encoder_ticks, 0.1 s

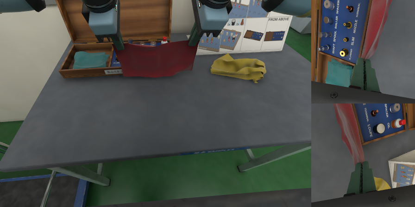R joints 141 33 -85 96 -94 89 -28, 602 -141 158, 37 5 -93, 93 0 37, 2. L joints 148 24 -94 91 -88 83 -23, 600 73 155, 36 -6 -93, -93 1 -36, 2. Torso joints 262. Base. Head -4 53. Camera 231 -5 353, 60 -4 -80, -7 -100 0
3657,2427,1082,3139,982,3065,1732,2,3729,2315,980,3084,1046,2994,1787,2,262,0,0,2048,2003,2652

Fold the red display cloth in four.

3657,2427,1082,3140,982,3065,1733,0,3729,2316,980,3085,1045,2994,1788,0,262,0,0,2048,2003,2652
